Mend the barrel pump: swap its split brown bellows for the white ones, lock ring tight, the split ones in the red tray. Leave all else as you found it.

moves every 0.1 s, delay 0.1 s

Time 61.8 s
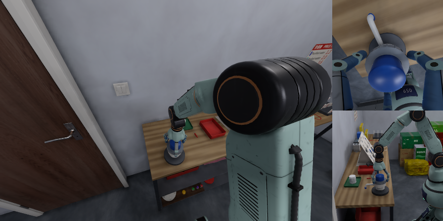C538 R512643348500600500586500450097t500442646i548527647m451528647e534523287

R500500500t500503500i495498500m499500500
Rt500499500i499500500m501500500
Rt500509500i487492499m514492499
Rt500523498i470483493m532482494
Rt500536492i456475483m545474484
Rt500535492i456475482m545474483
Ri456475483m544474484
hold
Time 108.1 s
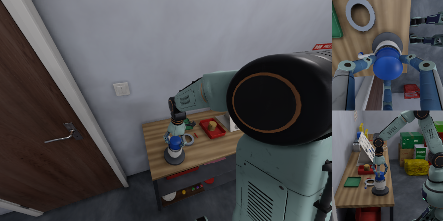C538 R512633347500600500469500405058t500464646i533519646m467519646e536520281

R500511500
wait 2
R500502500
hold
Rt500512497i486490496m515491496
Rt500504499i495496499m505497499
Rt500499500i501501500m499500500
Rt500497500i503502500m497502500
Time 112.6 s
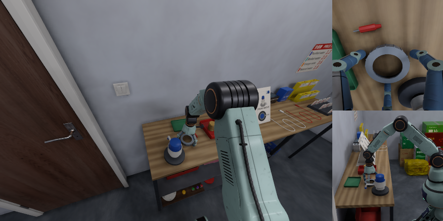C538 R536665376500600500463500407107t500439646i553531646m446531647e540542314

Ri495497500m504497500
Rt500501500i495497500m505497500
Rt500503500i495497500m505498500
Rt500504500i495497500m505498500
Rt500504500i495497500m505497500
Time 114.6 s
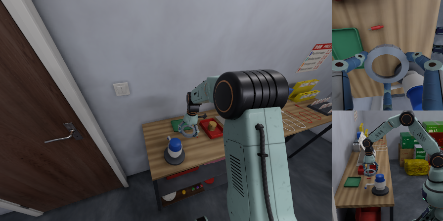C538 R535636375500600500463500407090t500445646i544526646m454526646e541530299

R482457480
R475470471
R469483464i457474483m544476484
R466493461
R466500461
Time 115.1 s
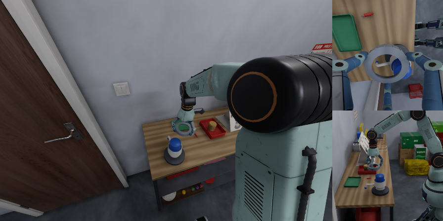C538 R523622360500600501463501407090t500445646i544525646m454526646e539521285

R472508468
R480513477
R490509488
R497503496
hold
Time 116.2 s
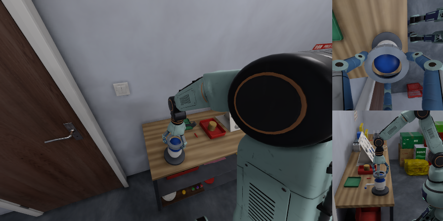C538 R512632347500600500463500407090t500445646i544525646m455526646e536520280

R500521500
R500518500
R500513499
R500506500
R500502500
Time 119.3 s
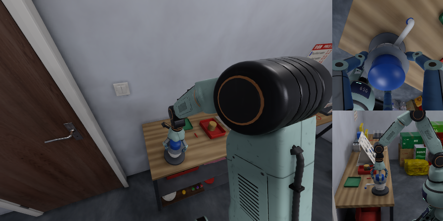C538 R512643348500600500596500528090t500445646i545525646m455526646e534523286

R500502500499544500500
R500502500499535500500t500527496i465481490m533481491
R500502500500520500500t500509500i487493499m512493499
R500502500500507500500t500499500i501500500m499500500
Rt500497500i503501500m498501500
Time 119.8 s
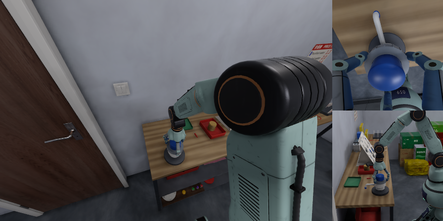C538 R512643347500600501592500460090t500445646i545525646m455527646e534523286

Rt500495500i504502500m496502500
Rt500492500i509506500m491505500
hold
Rt500498500i505504500m495502500
Ri501501500m499500500
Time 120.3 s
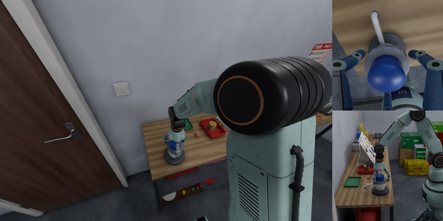C538 R512644347500600500591500459109t500436646i554530646m447531646e534523286

hold
R500500500500498500500t500501500
R500499500500486500500
R499499500500472500500
R499499500500461500500
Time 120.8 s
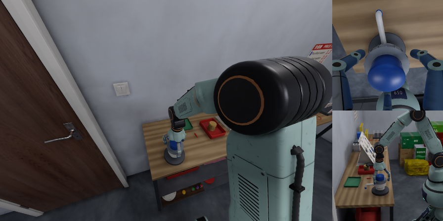C538 R512643347500600500596500473110t500437646i555531646m445531646e534523286

R499499500499453500500
R499499501499450501500
R500500501500449501500
R501500500500450500500
R500500499500449500500
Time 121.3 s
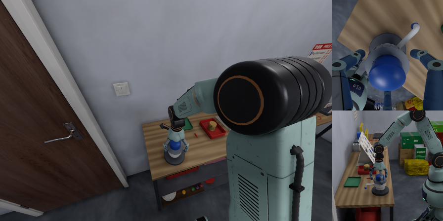C538 R512643347500600500580500559110t500437646i555531646m445531646e534523286

R499500500500450501500
R500500500500450501500
R500500500500450500500
R500500500500449500500
R500501500500450500500
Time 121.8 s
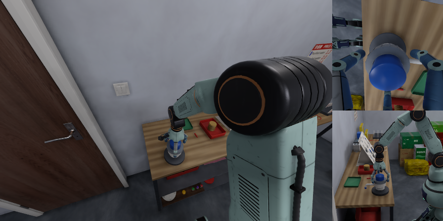C538 R512643347500600500497500600110t500437646i555531646m445531646e534523286

R500501500500449500500
R500500500499450500500
R500500500499450500500
R500500500500450500500
R500500500500450501500
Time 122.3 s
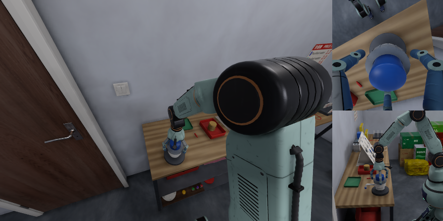C538 R512643347500600500416500554110t500437646i555531646m445531646e534523286

R500500500500450501500
R500500500500450500500
R500500500500450500500
R500500500500450500500
R500500500500450500500
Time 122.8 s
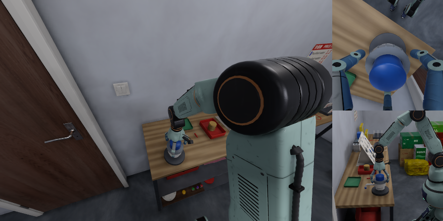C538 R512643347500600500408500461110t500437646i555531646m445531646e534523286

R500500500500451500500
R500500500500457501500
R500500500500466501500
R500500500500481500500
hold
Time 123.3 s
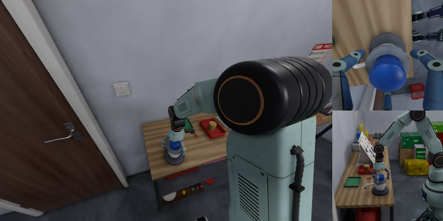C538 R512643347500600500462500408110t500437646i555531646m445531646e534523286

hold
Rt500505500i495497500m505497500
hold
Ri495497500m505497500
Rt500502500i495497500m505497500
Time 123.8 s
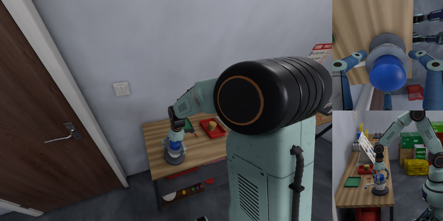C538 R512643347500600500463500407101t500441646i551529646m449529646e534523286

Ri495497500m505497500
Rt500502500i495497500m505497500
Rt500503500i499500500m501500500
Rt500504500
Rt500504500
Rt500505500i490494500m510494500
Rt500519498i472484495m527484495
Rt500532494i457475486m542475486
Rt500536492i454474483m545474483
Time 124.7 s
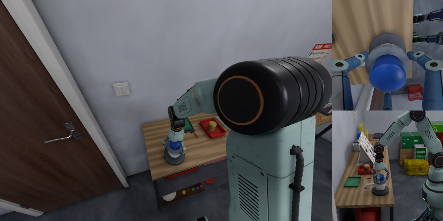C538 R512643347500600500463500407090t500447646i546527646m454526646e534523286

Ri455474483
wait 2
R500500500500514500500
R500500500500529500500
R501501500500539500500
R501501500500546499500
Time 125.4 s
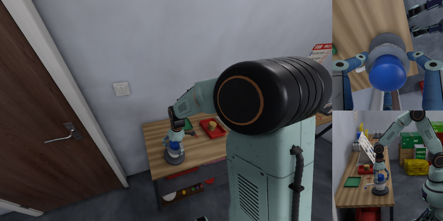C538 R512643347500600500438500421090t500447646i546527646m455526646e534523286

R501501500500549499500
R501502500500549500500
R501501499500549500500
R501501499500550499500
R501501499500550499500
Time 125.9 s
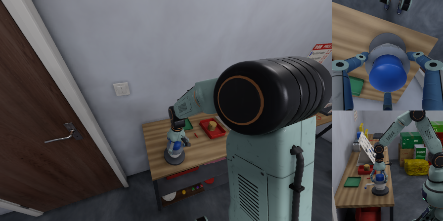C538 R512643347500600500401500512090t500447646i546527646m455526646e534523286

R501501499500549499500
R501501499500549499500
R501501499499548499500
R501501499499549500500
R500501499500549499500
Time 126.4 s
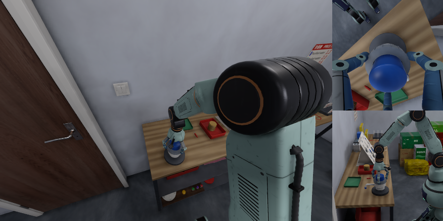C538 R512643347499600500451499587090t500447646i546527646m455526646e535523286

R500501498500549499500
R500501498499549499500
R500501499499550499500
R500501498499550500500
R500501498499550500500
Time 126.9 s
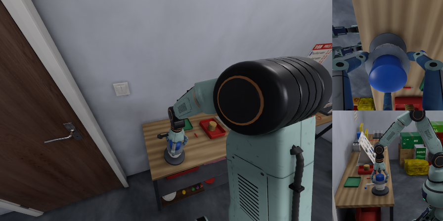C538 R512644347500600501533499594090t500447646i546527646m455526646e534523286

R500501499499549499500
R500501499499549499500
R500501499499549500500
R500501499499549500500
R499501499499548500500
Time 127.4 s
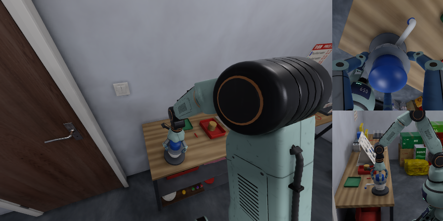C538 R512644347500600501596500529090t500447646i546527646m455526646e534523286

R499501499499542500500
R499501499500534500500
R499501500500526500500
R500501500499519500500i453477483
R500501500499510500500
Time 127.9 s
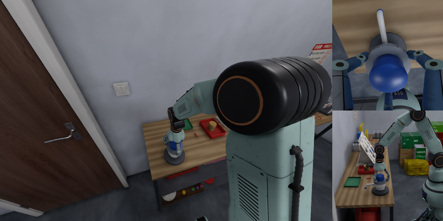C538 R511644347500600501594500465090t500447646i549525646m458528646e534523286

hold
R500501500500502500500i451478483m540472483
hold
Ri451479483m539471483
R500501501499503500500
R500501501499506500500
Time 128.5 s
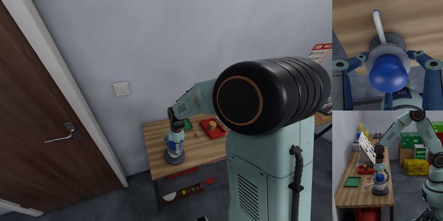C538 R511644347500600501592500460090t500447646i549525646m457528646e534523286

R500501500500509500500
R500501501500508500500i450481483m538469483
hold
Ri448482483m536468484
hold
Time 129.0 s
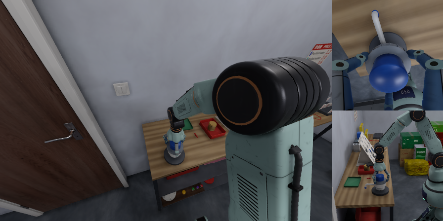C538 R511644347500600501589500455090t500447646i549524646m458529646e534523287

Rt500526495i460482490m531478490
Rt500509500i486495500m510491499
Rt500499500i501500500m499501500
R501501501t500497500i502502500m497501500
Rt500495500i503503500m495502500
Rt500487500i510509500m485505500
R500500500t500487500i507507501m485504500
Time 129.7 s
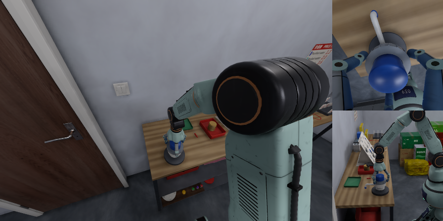C538 R511644347500600500588500453097t500443646i552526646m456531646e534523287

Rt500493500i503505500m490502500
Rm497499500
Rt500502500
hold
hold
R500498500
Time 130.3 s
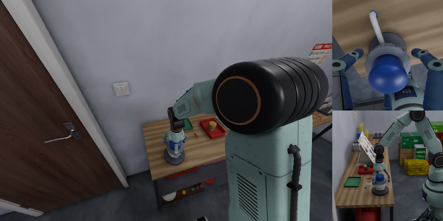C538 R511644347500600500588500452117t500434646i558532646m443533647e534523287

R500489500
R500478500
R500467500
R500459500
R500456499
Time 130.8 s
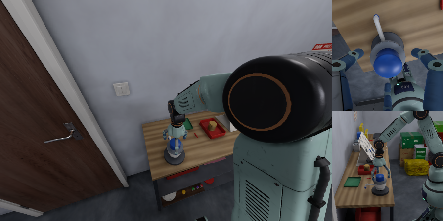C538 R511632347500600500588500452116t500434646i558532646m443533647e536520282

R500457498
R501456496
R502458494
R503466492
R503475492
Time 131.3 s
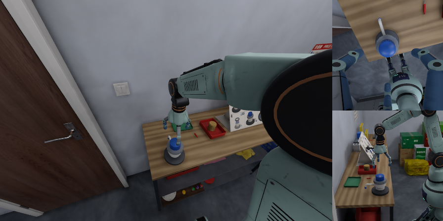C538 R512609345500600501588500452116t500434646i558532646m443533647e540515269

R502487495
hold
hold
hold
hold
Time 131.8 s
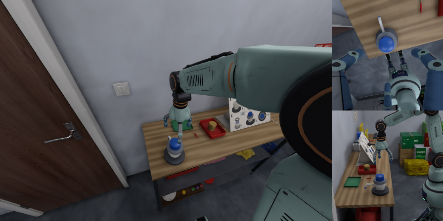C538 R513604343500600500588500452116t500434646i558532646m443533647e542514265

hold
hold
hold
hold
hold
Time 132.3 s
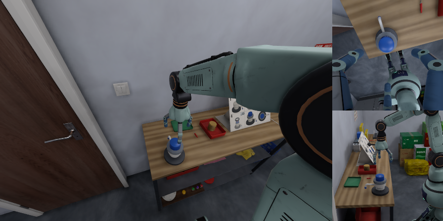C538 R513604343501600500588500452116t500434646i558532646m443533647e542514265

hold
hold
hold
hold
hold
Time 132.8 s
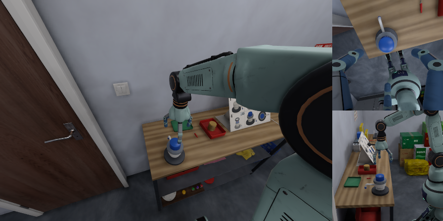C538 R513604343501600500588500452116t500434646i558532646m443533647e542514265

done
